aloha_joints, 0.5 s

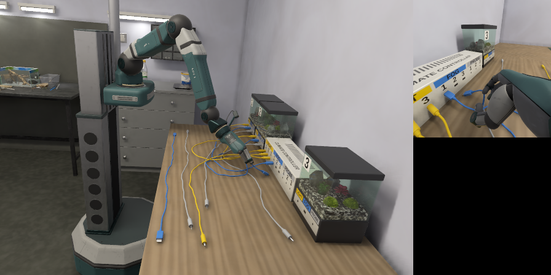R joints 38 54 102 -28 55, 601 -370 50, 63 14 -77, 21 -98 0, 15, tips 17 26 106, 17 68 108, 6 44 74. Torso joints 659. Base. Camera 384 -1316 491, 4 93 -35, 100 -2 8
[0.655, 0.949, 1.779, -0.497, 0.952, 0.16, 0.017, 0.026, 0.106, 0.017, 0.068, 0.108, 0.006, 0.044, 0.074, 0.659, 0.000, 0.000, 0.000]

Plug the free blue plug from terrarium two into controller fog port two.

[0.651, 0.992, 1.479, 0.047, 0.883, 0.06, 0.017, 0.031, 0.105, 0.018, 0.064, 0.106, 0.006, 0.044, 0.073, 0.659, 0.000, 0.000, 0.000]
